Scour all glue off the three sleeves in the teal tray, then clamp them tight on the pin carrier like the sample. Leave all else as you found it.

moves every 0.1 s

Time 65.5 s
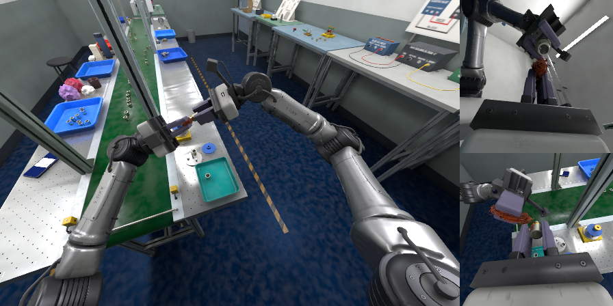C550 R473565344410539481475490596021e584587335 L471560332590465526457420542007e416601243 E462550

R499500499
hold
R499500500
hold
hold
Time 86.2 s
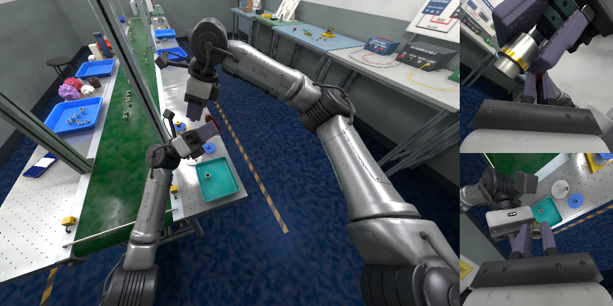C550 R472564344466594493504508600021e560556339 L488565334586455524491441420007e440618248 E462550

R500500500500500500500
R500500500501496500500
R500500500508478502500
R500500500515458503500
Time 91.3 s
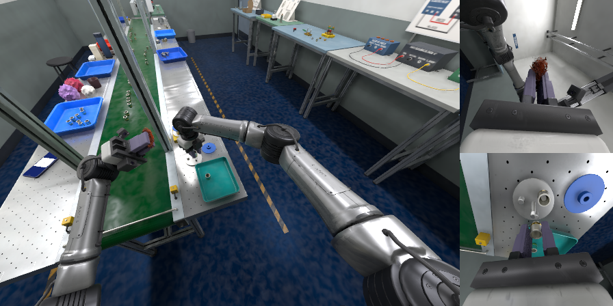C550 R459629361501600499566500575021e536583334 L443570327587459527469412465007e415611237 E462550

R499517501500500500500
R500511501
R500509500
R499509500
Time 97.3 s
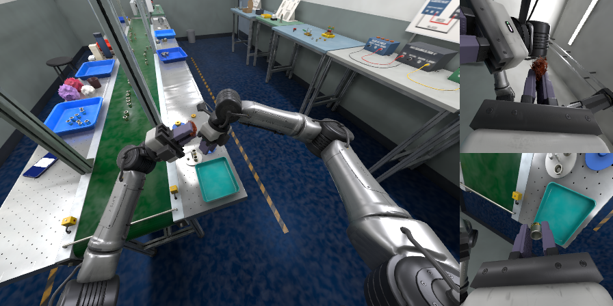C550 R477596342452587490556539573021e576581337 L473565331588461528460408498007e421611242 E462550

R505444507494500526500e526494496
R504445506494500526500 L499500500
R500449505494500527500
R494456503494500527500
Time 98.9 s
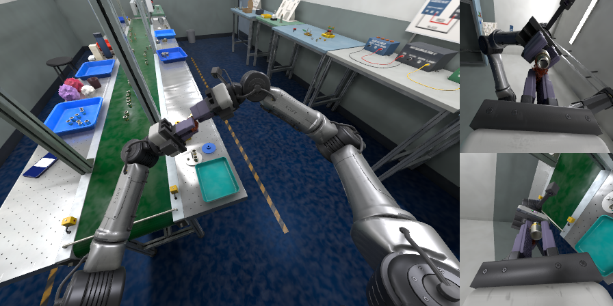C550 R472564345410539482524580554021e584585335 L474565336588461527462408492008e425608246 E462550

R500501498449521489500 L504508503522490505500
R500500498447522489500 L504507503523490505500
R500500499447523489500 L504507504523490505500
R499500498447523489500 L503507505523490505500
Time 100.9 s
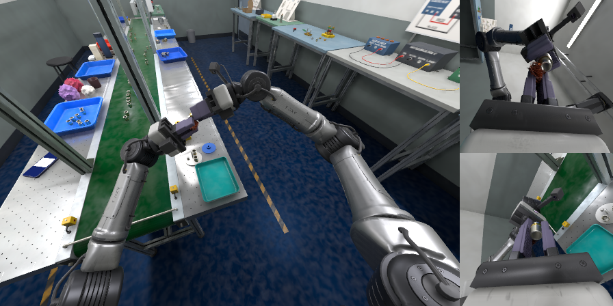C550 R472564344409538481509560579021e583586335 L473564336589463527459409508008e423606246 E462550

R500504499556476511500 L497491502476510494500
R500506499556476510500 L496489503477510494500
R500508498557475509500 L495489504477510494500
R499507498557475509500 L495490505477510494500
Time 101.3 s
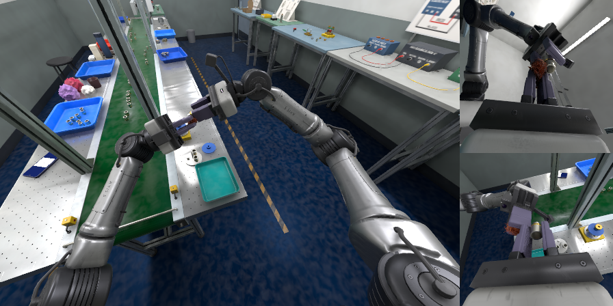C550 R472563345409537482475484595021e581589335 L473562337591467525459421546007e420599247 E462550

R499508497556475509500 L495489506477508493500
R500509496556475509500 L495489507477508493500
R500510495557474509500 L494489509477508493500
R500511495557474508500 L494489510477508492500
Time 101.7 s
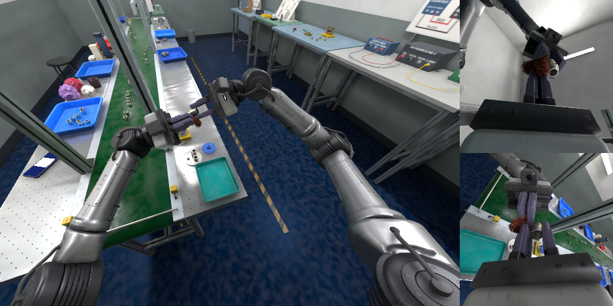C550 R472562345408536483460419542021e579592335 L472561338593470523464446576003e419593249 E462550

R500511495557474508500 L494488510477508492500
R500512496557475508500 L495488510478508492500
R499513497557476507500 L496488509478508492500
R498511499549479507500 L499491507481508494500
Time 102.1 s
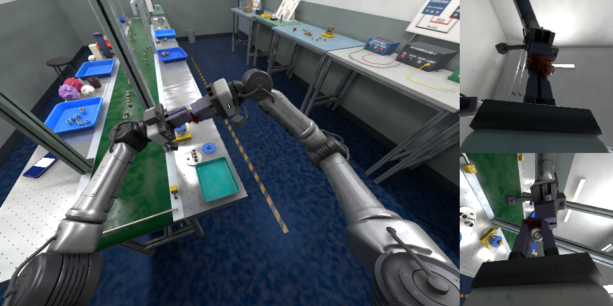C550 R473563344409537482474414457021e578595334 L469559342593470521472479594003e420586251 E462550

R498509498512494499500 L502493502497502497500
R498507498471511491500e503495501 L504496497514495501500
R498508499450521486500 L506498493523491503500
R498508500445524486500 L507498492526490503500
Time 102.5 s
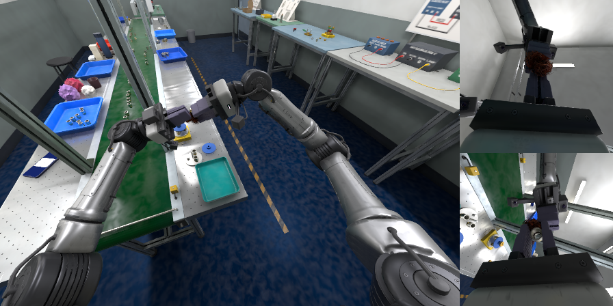C550 R473563344409538480467408477021e578593334 L469559341593470523468471590002e420587251 E462550

R498507501444524486500 L506499492526490504500
R498506500444524486500 L505500493526490504500
R498505500445524486500 L504501494526490504500
R499505500445524486500 L504502495526489504500
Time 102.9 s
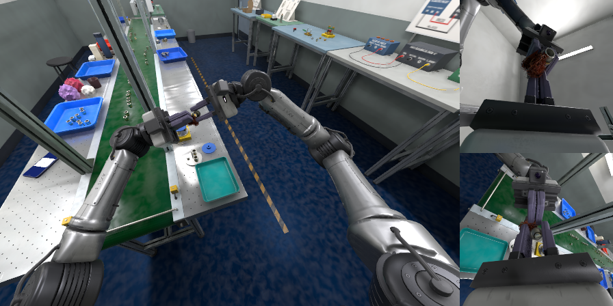C550 R472563344409538481459431560021e580591335 L471560338591468525460439568001e419594248 E462550

R499505499444524487500 L505504497526489504500
R498504499444524487500 L505505497525489504500
R498503498444523488500 L506506498525489505500
R498503497444523488500 L506507499525489505500
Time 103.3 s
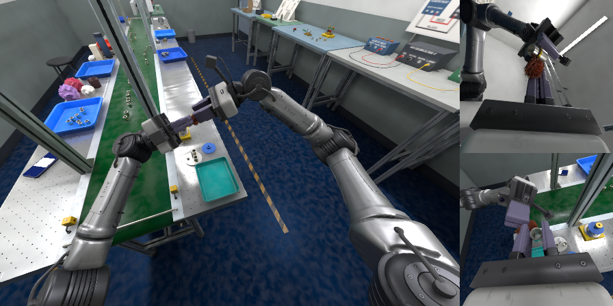C550 R473564345410539481482504598021e582588335 L471561336590465527457417536001e420601246 E462550

R497503497444524488500 L508508500525490505500
R497502497445523488500 L508508501525490505500
R497501497444523488500 L508509502525489505500
R496501497444524488500 L507509503525489505500
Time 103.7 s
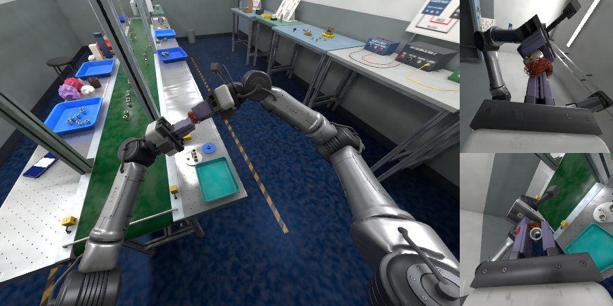C550 R473564345410539482519574565021e584586335 L473564336588461527460408497001e424607246 E462550

R496501496444524489500e504490501 L508510504524489506500
R496499495444524490500 L509512505524489506500
R495496494443523490500 L510514506523490506500
R494494494443524491500 L511516507523490507500
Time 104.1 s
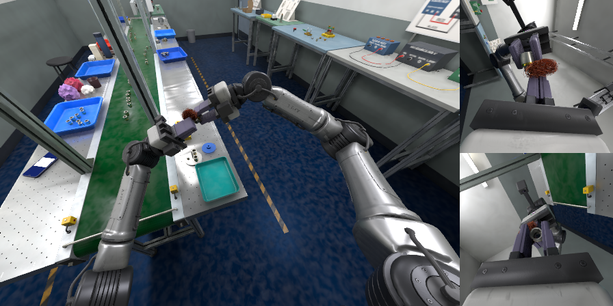C550 R474566346411542482544588485021e587581335 L473564336586456526469414458000e429611247 E462550

R493492494443524492500 L511517508522490508500
R495494494443524491500 L510515508522490507500
R494494495443525491500 L510515509522490507500
R494496497447524492500 L511513507521491507500
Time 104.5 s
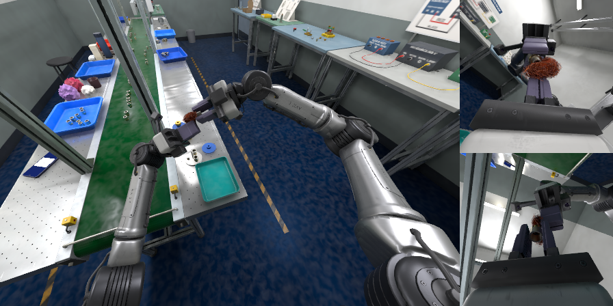C550 R473565345410540482535539415021e588578335 L475569338586455524485432428000e435613249 E462550

R497500498465515494500 L505506505514494505500
hold
L503502502500500501500
hold
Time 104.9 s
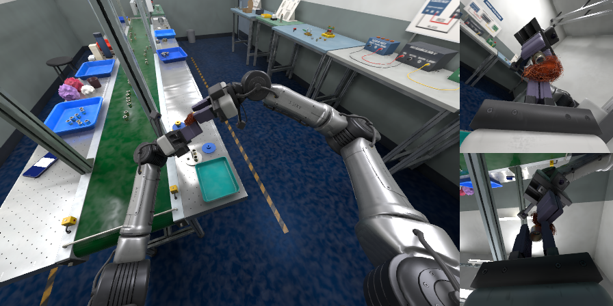C550 R473564345410539482524510403021e588577335 L475570339586454523491442419000e437612250 E462550

hold
hold
hold
R498502497500499501500 L502503501500499502500
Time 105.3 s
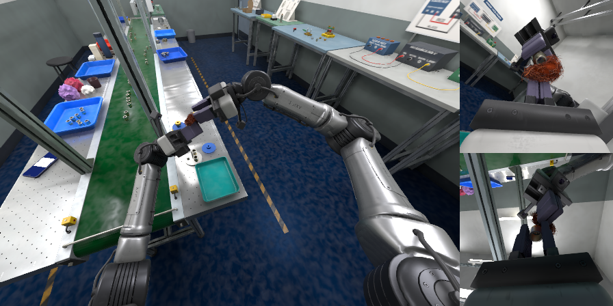C550 R473564345410539482523510403021e588577335 L475570339586454524491442419000e437612250 E462550

R499504497501498502500 L503505501501499503500
R500506497502497504500 L503508502502498504500
R500507498503496505500 L503509502503497506500
R500508498504495506500 L503510502504496507500
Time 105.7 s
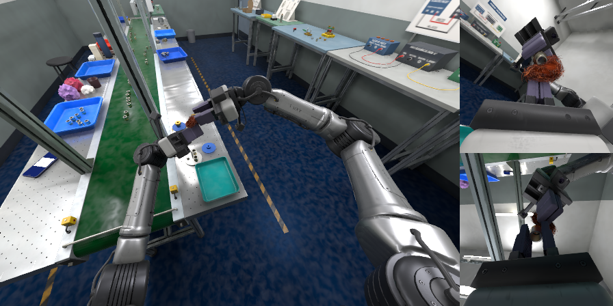C550 R473566344408534480526515405021e589579335 L476572340588459525498445417000e437613249 E462550

R500510497505495507500 L503511502504496508500
R501511497507494508500 L503514503505495509500
R502513497507493509500 L504516503507494510500
R503515497508493511500 L504518503508493512500
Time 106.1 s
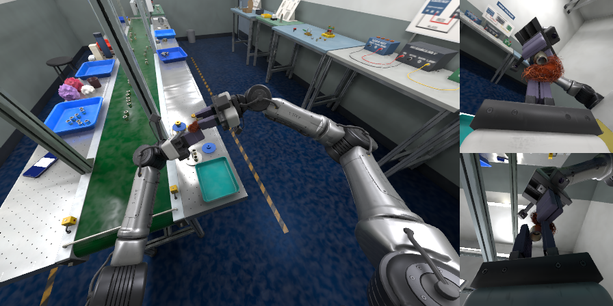C550 R474570344406525475531528409021e591585333 L476577340590467528511454412000e435613248 E462550

R503516497509492512500 L504519502508492513500
R503518496509492512500 L503520502508492513500
R502519496509491512500 L503522502508492513500
R503521496509491512500 L504523502508492513500
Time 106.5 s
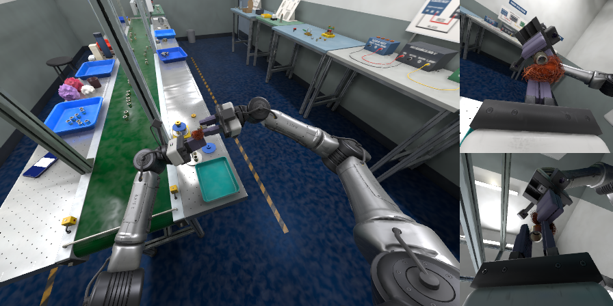C550 R476577343406512467535545418021e592595330 L477585341591479535528469409000e433616246 E462550

R504522496509492512500 L504523502508493512500
R504523496508493511500 L504524502508493511500
R504523496507493509500 L504525502507494510500
R504525496506494508500 L505526501505494509500
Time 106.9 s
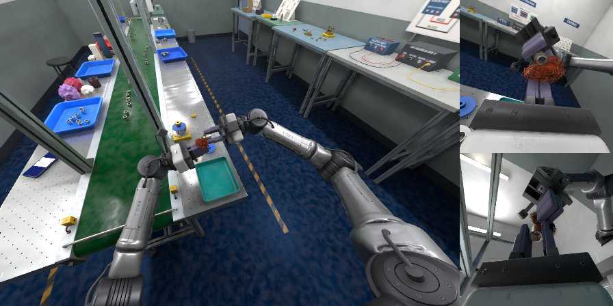C550 R478586343409502460534559427021e590606326 L478594341590488542540484410000e432619243 E462550

R505526496506494507500 L505526501504495508500e505512493
R505526495505495506500 L506527500504496507500
R505526495505495506500 L506526500504496507500
R504524496504496505500 L505525500504496507500
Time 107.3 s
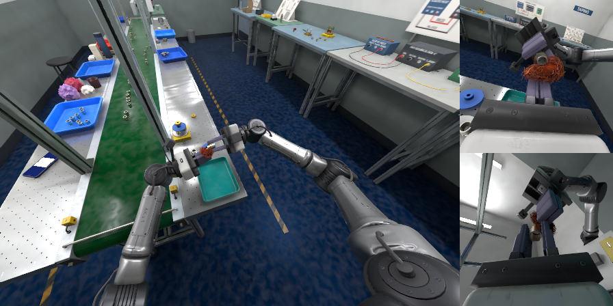C550 R480596342411497454532567434021e590614322 L480604340588494547547494412000e434624240 E462550

R503521496504496504500 L504521500503496506500
R502516497503497503500 L504516500502497504500
R502512497502498503500 L503512501501498503500
L503508501
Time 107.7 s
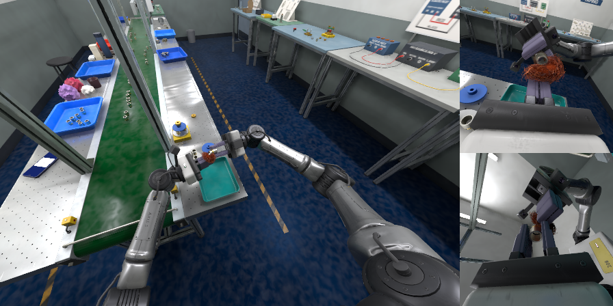C550 R482602341413494451530571437021e589619319 L481610340587496550550500413000e434627237 E462550

R499504498
hold
hold
hold
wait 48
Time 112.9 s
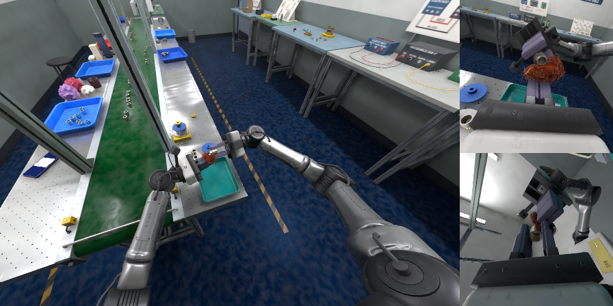C550 R482602341413494451531571437021e589619319 L481610340587496550550500413000e434627237 E462550

R502499501
R506497504
R508495507501499499500
R508494508502499499500
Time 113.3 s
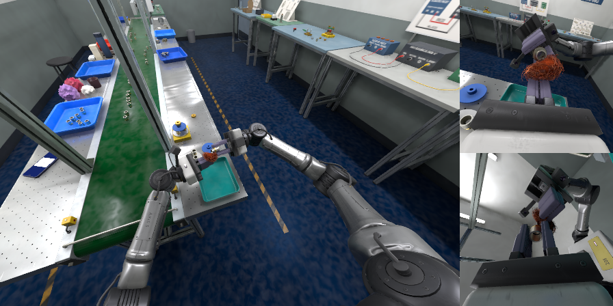C550 R484600343413495450532572438021e590618320 L481610340587497550550500413000e434627237 E462550

R507494508504500499500
R508495509507501499500
R509496511513502498500
R510496513519502496500 L500501500
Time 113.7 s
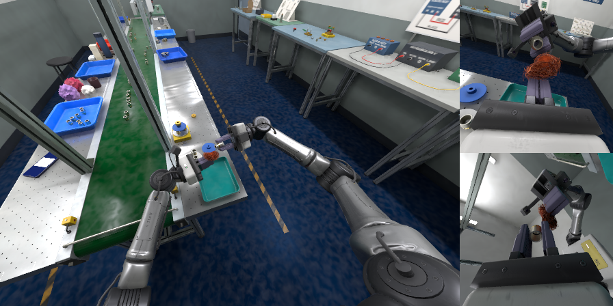C550 R487598347412504452532579448021e592614322 L481610340587497550550500413000e435627237 E462550

R512496516526500494500
R513497518530498493500
R512500518531495492500
R510503515530493491500
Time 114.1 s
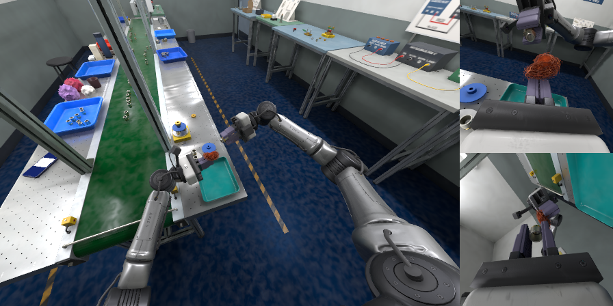C550 R493598354417533456543589486021e594605326 L481610340587497550550500413000e435627237 E462550

R509505513530490490500
R508506513529489489500
R508506513529488488500
R508506513529487488500
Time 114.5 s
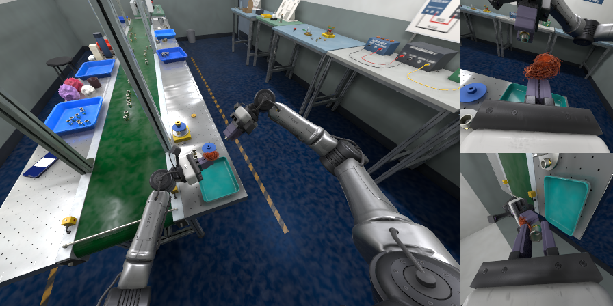C550 R496600359431563464555577531021e591597330 L481610340587497550550500413000e435627237 E462550

R507507512528487488500
R507507512527487488500
R506507512527486488500
R506506513528486488500
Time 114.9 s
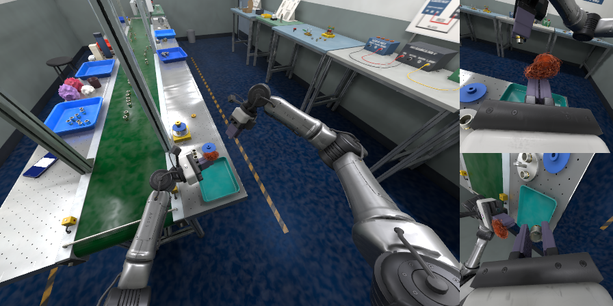C550 R499603365450585482556547568021e588592332 L481611340587497550550500413000e435627237 E462550

R506506513527487488500
R507505513526487488500
R506504511523489490500
R505503509518491492500
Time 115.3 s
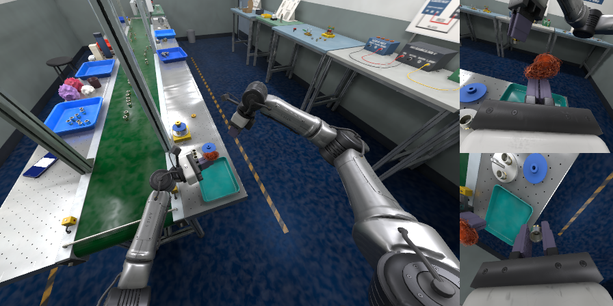C550 R502605370465594507547511588021e588588333 L481610340587497550550500413000e435627237 E462550

R503501506512494495500
R501501504507496497500
hold
R500500500501500499500
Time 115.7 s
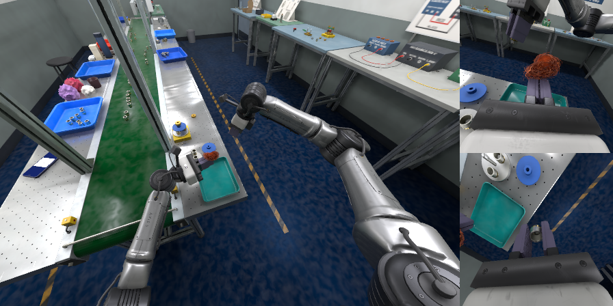C550 R502606371469594514542501591021e588588333 L481610340587497550550500413000e435627237 E462550

hold
hold
R495500499 L502505498
R489499498 L505510496500500501500
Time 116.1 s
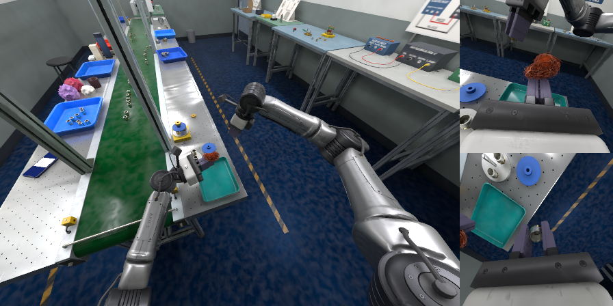C550 R501605371469594514543500590021e587588334 L482612340587497550550500413000e435628237 E462550

R483498497 L508517493499500502500
R480497497 L509519492498500504500
R479497498 L508522492497500506500
R480497498 L507522493495501509500
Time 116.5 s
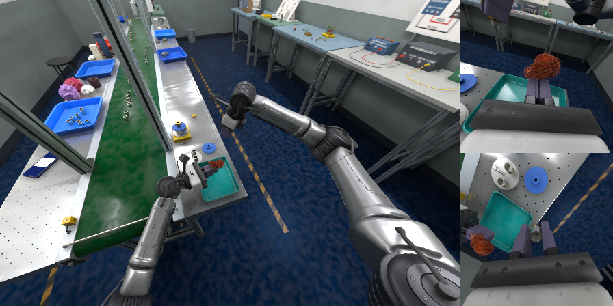C550 R493604370469594514543500590021e580588335 L485620337587505550550500413000e435631234 E462550

R482498498 L504521495493500512500
R486498498 L503518496492500515500
R492499499 L502518496491500516500
L501519496490500517500
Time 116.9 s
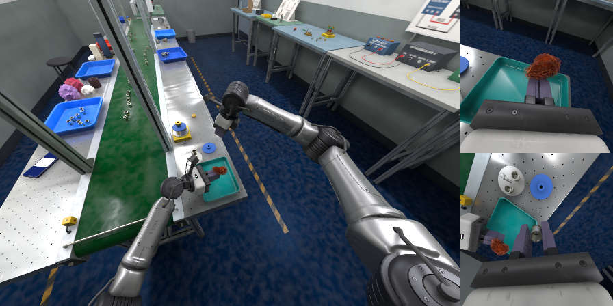C550 R488604369469594514543500590021e575588336 L487628335583529548550500413000e429627234 E462550

R500500500 L500518496490500517500
L498517496490500517500
L497514496490500517500
L496512496490500518500
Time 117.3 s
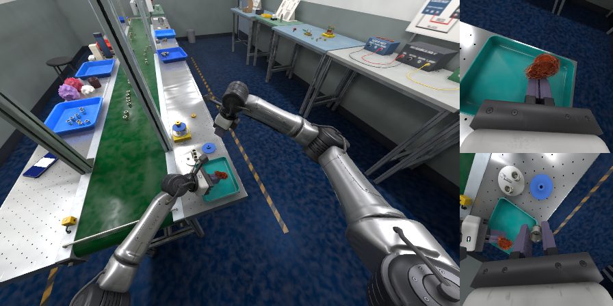C550 R488604369469594514543500590021e574588336 L486635333572555542550500413000e423619238 E462550

L496510496490500518500
L495508496490501517500
L495506496490501516500
L495505496491500516500
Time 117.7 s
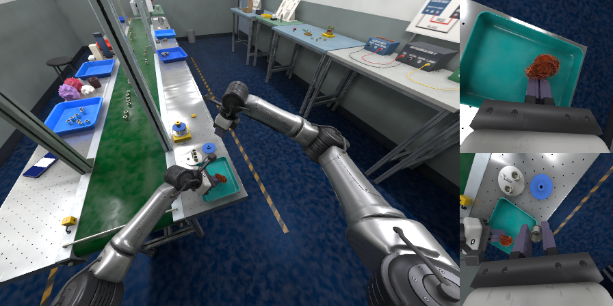C550 R488604369469594514543500590021e574588336 L484638331556576532549500413000e422610243 E462550

L495504497492500515500
L495503497492500513500
L496501498493500511500
L497501498495500509500
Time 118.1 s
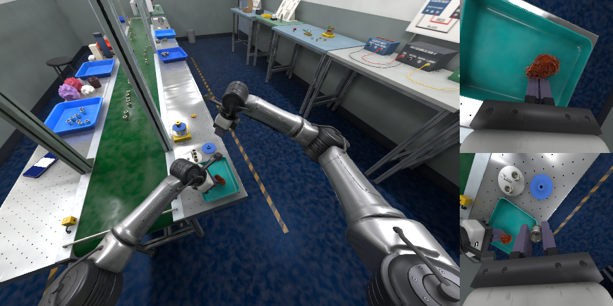C550 R488604369469594514543500590021e574588336 L482639330541588524549500413000e423602248 E462550

L497501498497500506500
L498501499498500504500
hold
hold
